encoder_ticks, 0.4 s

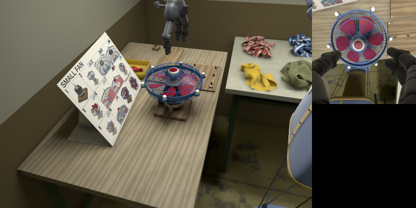R joints 140 30 -119 113 -73 37 -98, 664 -130 321, 2 -1 -100, -7 -100 0, 100, tips 0 -62 177, 15 60 178, -15 60 178. Torso joints 622. Base. Camera 316 779 782, 34 -70 -62, -91 -41 -4
3640,2388,696,3336,1222,2470,934,100,0,-62,177,15,60,178,-15,60,178,622,0,0,2048

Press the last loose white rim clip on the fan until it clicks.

3650,2387,706,3347,1220,2489,949,100,0,-62,177,15,61,178,-15,61,178,621,0,0,2048
